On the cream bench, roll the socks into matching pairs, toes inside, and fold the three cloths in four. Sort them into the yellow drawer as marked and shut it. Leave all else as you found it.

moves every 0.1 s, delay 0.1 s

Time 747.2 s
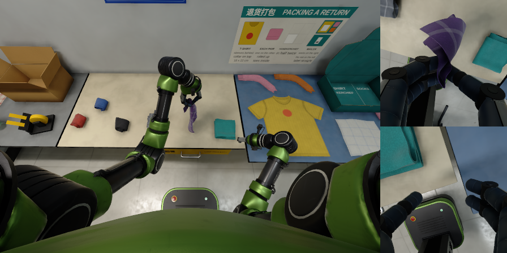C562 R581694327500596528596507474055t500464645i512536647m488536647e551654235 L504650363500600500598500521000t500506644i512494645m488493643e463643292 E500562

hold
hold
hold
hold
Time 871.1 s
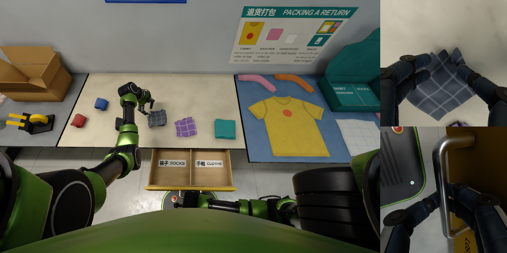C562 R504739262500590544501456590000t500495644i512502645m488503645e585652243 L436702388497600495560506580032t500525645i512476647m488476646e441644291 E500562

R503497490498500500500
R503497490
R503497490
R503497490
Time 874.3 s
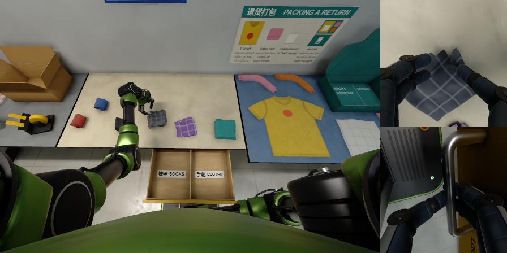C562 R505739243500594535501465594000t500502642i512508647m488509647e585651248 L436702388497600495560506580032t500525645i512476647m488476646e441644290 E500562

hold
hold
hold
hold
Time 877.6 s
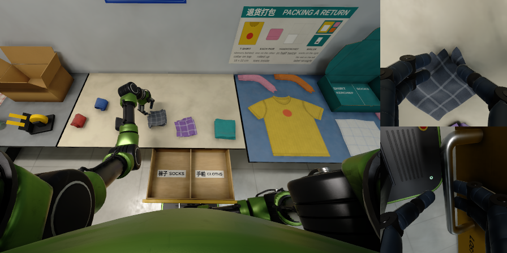C562 R504738244501593536501464593021t500480646i512518647m488518646e585652249 L436702389497600495560506580032t500525645i512476647m488476646e441644292 E500562

R500497496
R500497497
hold
R500498498i500499499
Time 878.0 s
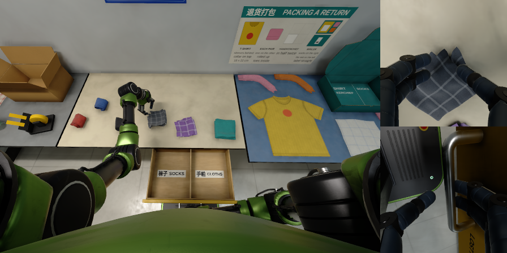C562 R504738243500593536501464593021t500481645i512519647m488519647e585651250 L436702388497600495560506580032t500525645i512476647m488476646e441644292 E500562

Rm500498499
Ri500498499
hold
R500495497m500497498 L501499499500501500500t500509500i500491500m500491500
R500486494i500496498 L502499498500502500500t500517500i500483500m500483500
R502474492m500496498 L503499497500504500500t500517500i500483500m500483500
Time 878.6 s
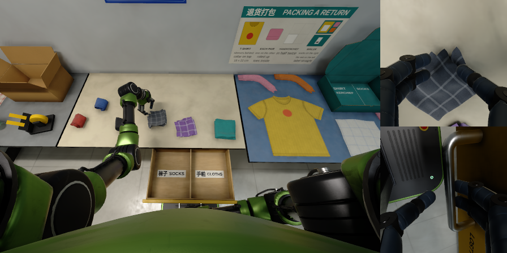C562 R504737243501593536501464593022t500481645i512520647m488520647e585651250 L436702388497600495560506580035t500527645i512475647m488475646e441644292 E500562

R504461493i500494498m500494498 L504499496500506500500t500511500m500489500
R508453496i500498500m500497500 L504499495500507500500
R509448499i500501501m500500501 L505499495500508500500
R512450505m500502501 L505500495501508500500
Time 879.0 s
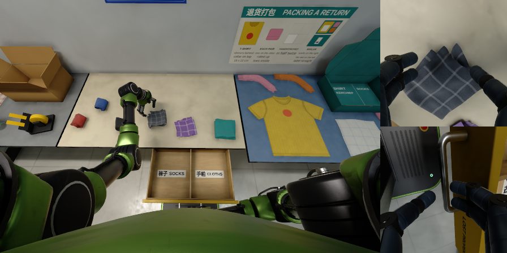C562 R506725241500593536501464593018t500481645i512516646m488516645e589650252 L437702388496600495565506576066t500543645i512459647m488459647e441644292 E500562

R516455514502500500500 L505500495501508500500
R521466525504500500500 L505500495500508500500
R525477534506500499500 L505499495500508500500
R528487540506500499500 L505499495500509499500
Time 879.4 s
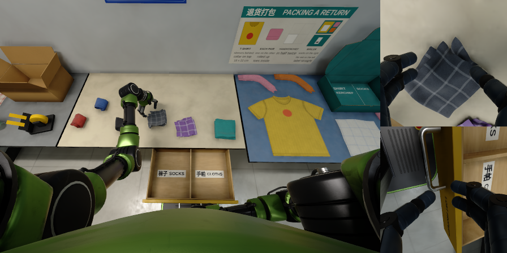C562 R511709245500593537501463593020t500481645i512517646m488518646e596647251 L439702386496600496572506569067t500543645i512458647m488459647e441644290 E500562

R529491543507500499500 L505500495500508499500
R529493543507500500500 L505500495500508500500
R528493543507500500500 L505500494500508500500
R529493543507500500500 L505499495500508500500
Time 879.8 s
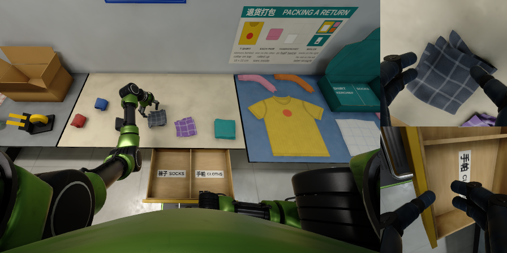C562 R520705260500590543500457590020t500481645i512518646m488518646e605642240 L441702385496600496578505562067t500543645i512458647m488459647e441645290 E500562

R528492544507500500500 L505499495500508500500
R529493544507500499500 L505499495500508500500
R528493544507500499500 L505500495500508500500
R529493543507500499500 L504500495500508499500
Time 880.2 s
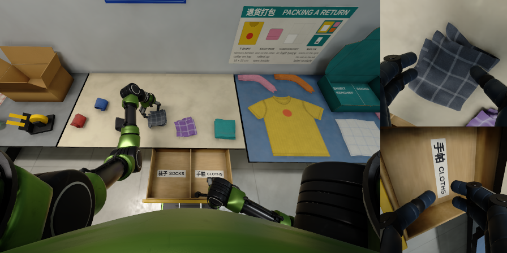C562 R530703276500587550501450587020t500481645i512518646m488518646e604639219 L442702383495600497584505554067t500543645i512458647m488459647e442645290 E500562

R530493543507500500500 L504500495500508499500
R532494542506500500500 L505500495500508500500
R534494542505500499500 L505500495500509500500
R535495541504501499500 L505500495500509500500
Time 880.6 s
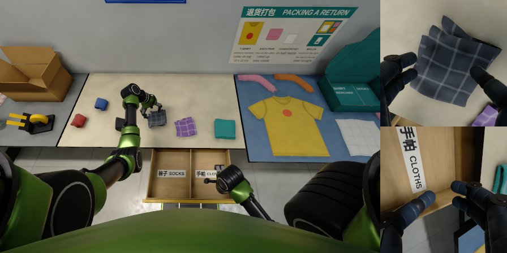C562 R541700291499583555501445583020t500481645i512518646m488518646e585639201 L444702382496600497589505545067t500543645i512458647m488459647e442645290 E500562

R536495540504501499500 L505500495500508500500
R536495540504500500500 L505499495500508500500
R536495540504500499500 L505499495500508500500
R536495540 L505499495500508500500
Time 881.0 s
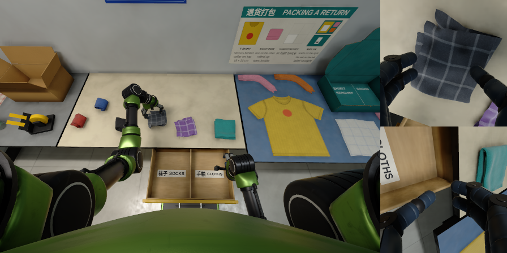C562 R553698306500581559501441581020t500481645i512518646m488518646e564644201 L446703380495600498593505536067t500543645i512458647m488459647e443645289 E500562

R536495539503501499500 L505500495500508499500
R536495539503501500500 L505500495500508499500
R536495538503500500500 L505500495500508500500
R532495535503500499500 L505499495500507500500
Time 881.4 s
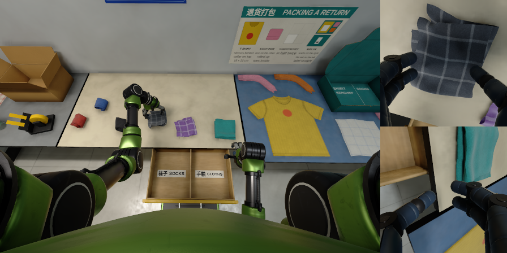C562 R566697320500579562501438579020t500481645i512518646m488518646e553650214 L448703379496600499596504526067t500543645i512458647m488459647e443645289 E500562

R526495528 L504499496500506500500
R518497519 L503499497500504500500
R510498509501501500500
hold
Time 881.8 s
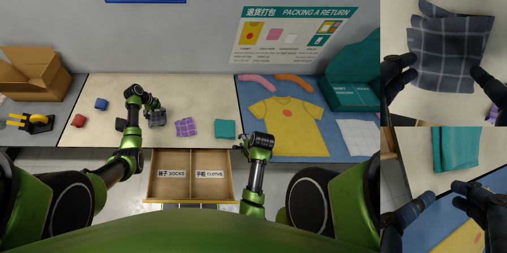C562 R576695331500577564500436577020t500481645i512518646m488518646e553653226 L449703377496600499598505518067t500543645i512458647m488459647e443645289 E500562

hold
hold
hold
L500501499t500498500i500502500m500502500
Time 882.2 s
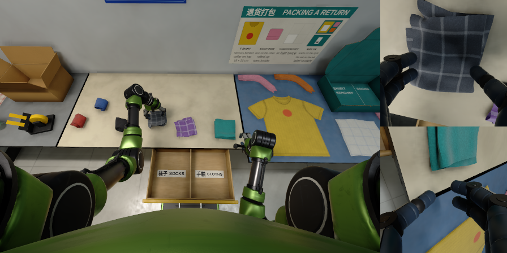C562 R577695332500577564501436577020t500481645i512518646m488518646e553653227 L449703378496600499598505518067t500543645i512458647m488459647e443645289 E500562

L500503499t500494500i500505500m500505500
L500506499t500498500i500502500m500502500
L501509499t500493500i500505500m500505500
L501510499t500501500i500499500m500499500
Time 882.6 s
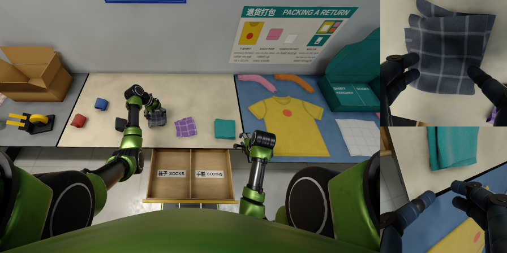C562 R577695332501577564501436577020t500481645i512518646m488518646e553653227 L449704377496600499598505518061t500539646i512461647m488461647e443645289 E500562

L501510499500499500500
L501510500
L501509500
L501508499
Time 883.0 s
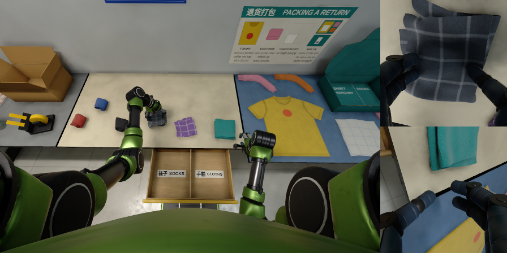C562 R577695332501577564501436577020t500481645i512518646m488518646e553653227 L450708378496600499598505519062t500540645i512461647m488461647e444645289 E500562

L501506499
hold
L500501499
hold
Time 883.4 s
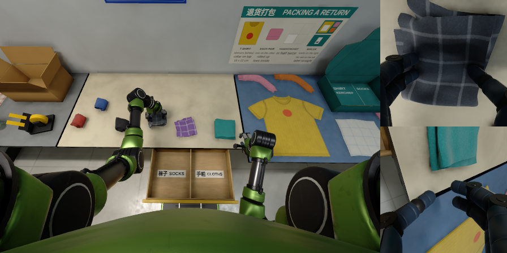C562 R577695332501577564501436577020t500481645i512518646m488518646e553653227 L450710378496600499598505519062t500540645i512461647m488461647e444645289 E500562

hold
L500500499
L500502499
L500503499
L500504499
L500504499
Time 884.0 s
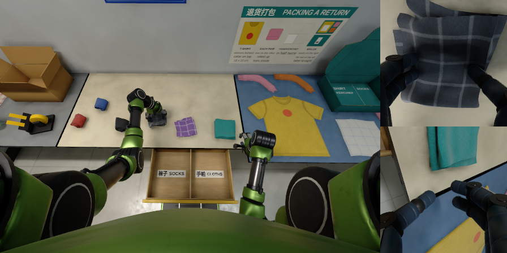C562 R577695332501577564501436577020t500481645i512518646m488518646e553653227 L450711378496600499598505519062t500540645i512461647m488461647e444645289 E500562

Lt500501500
hold
hold
L499503499500499500500
L499503499501499499500t500502501
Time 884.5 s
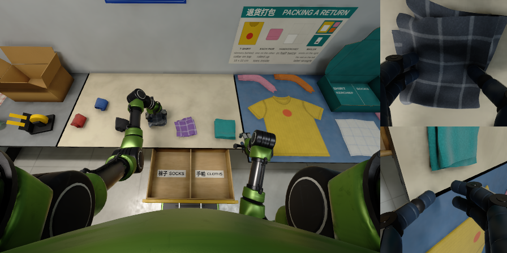C562 R577695332500577564501436577020t500481645i512518646m488518646e553653228 L450712378496600499598504519062t500540645i512461647m488461647e443645290 E500562

hold
L500503498501500499500m500499500
L500503499500500499500
hold
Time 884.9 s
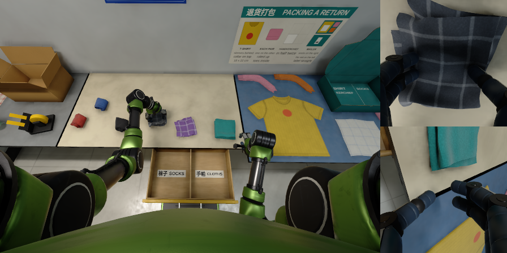C562 R577695332500577564501436577020t500481645i512518646m488518646e553653228 L450712378498600500598502520062t500540646i512461647m488461647e443645289 E500562

Lt500502500
hold
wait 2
Lt500495500i500505500m500505500
hold
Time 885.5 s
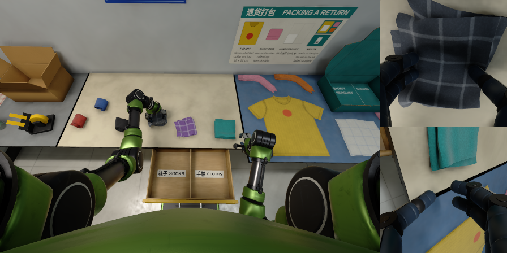C562 R577695332500577564501436577020t500481645i512518646m488518646e553653228 L450712378499600500598501520063t500541645i512460647m488460646e443645290 E500562

Lt500495500
Lt500495500i500505500m500505500
Lt500495500i500505500m500505500
L499503498t500495500i500505500
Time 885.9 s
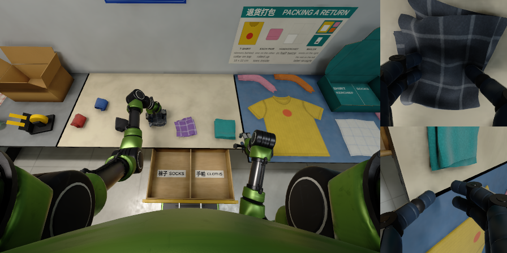C562 R577695332500577564501436577020t500481645i512518646m488518646e553653228 L450712378499600500598501519054t500536645i512465647m488465646e443645289 E500562

Lt500495500i500505500m500505500
Lt500495500i500505500
Lt500495500i500505500m500504500
Lt500495500i500505500m500504500
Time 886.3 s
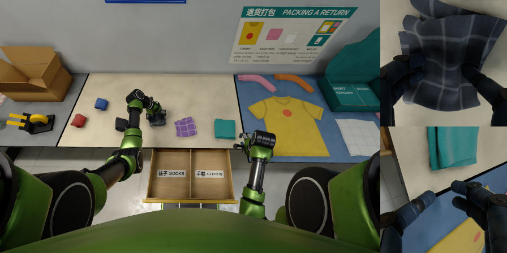C562 R577695332500577564501436577020t500481645i512518646m488518646e553653228 L450712378498600500598501519045t500531645i512470647m488469646e443645289 E500562

Lt500495500i500505500m500504500
Lt500495500i500505500m500504500
Lt500495500i500505500m500504501
Lt500495500i500505500m500504500
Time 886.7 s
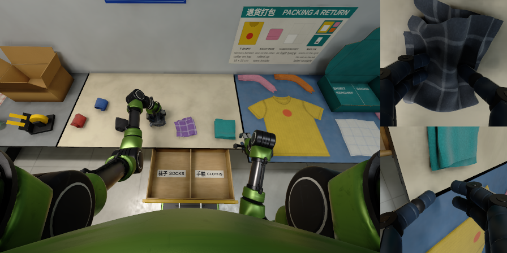C562 R577695332500577564501436577020t500481645i512518646m488518646e553653228 L450712378499600500598501519035t500527645i512475646m488473646e443645289 E500562

Lt500495500i500505500m500504500
Lt500495500i500505500m500504500
Lt500495500i500505500m500504500
Lt500496500i500505500
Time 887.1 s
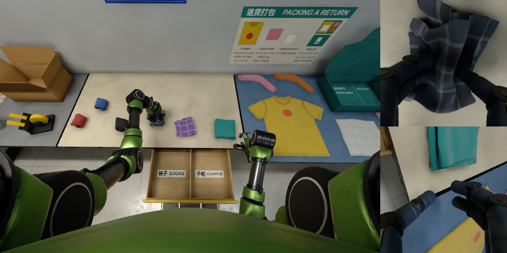C562 R577695332500577564501436577020t500481645i512518646m488518646e553653228 L450712378499600500598501519026t500521645i512480646m488477646e443645289 E500562

Lt500496500i500505500m500504500
Lt500496500i500505500m500503501
Lt500496500i500505500m500503501
L500504498t500496500i500505500m500504500
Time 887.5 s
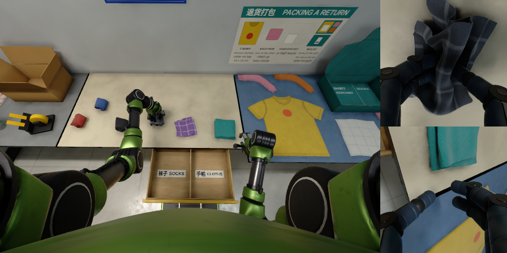C562 R577695332500577564501436577020t500481645i512518646m488518646e553653227 L450712378499600500598501519017t500517645i512485646m488480646e443645289 E500562

Lt500496500i500505500m500504500
L500503498t500496500i500505500m500504500
Lt500496500i500505500m500504500
Lt500495500i500505500m500504500
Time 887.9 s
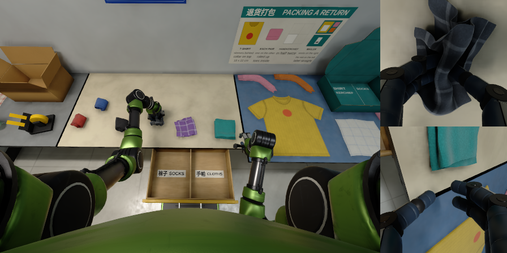C562 R577695332500577564501436577020t500481645i512518646m488518646e553653228 L450712378498600500598501519010t500514645i512489647m488484646e443645290 E500562

Lt500495500i500506500m500504500
Lt500501500i500506500m500504501
Lt500501499i500507499m500504500
Li500502499m500505500
L500503498t500499500m500505500
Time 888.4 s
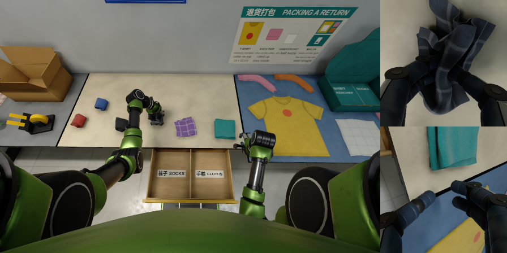C562 R577695332500577564501436577020t500481645i512518646m488518646e553653228 L450712378498600500598502520006t500514646i512494648m488488647e443645290 E500562

Lt500499500m500505500
Lt500500501m500505500
L500503498t500500499m500505500
Lm500505500
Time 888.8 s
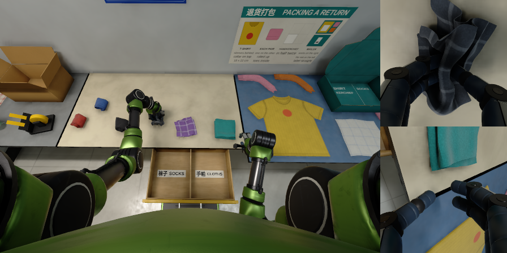C562 R577695332500577564501436577020t500481645i512518646m488518646e553653227 L450712378498600500598502519005t500514646i512493647m488492647e443645289 E500562

Lm500505500
Lm500505500
Lt500496499i500503499m500502499
Lt500490497i500508497m500506497
Lt500485494i500512495m500510495
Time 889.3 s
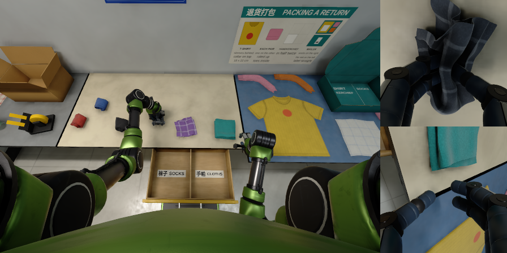C562 R577695332501577564501436577020t500481645i512518646m488518646e553653228 L450712378498600500598502519004t500515645i512493647m488496647e443645289 E500562

Lt500485494i500512495m500511495
L500503498i500511495
hold
hold
hold
L499504498
hold
L499503498
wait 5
L500504498
hold
L500503498
hold
hold
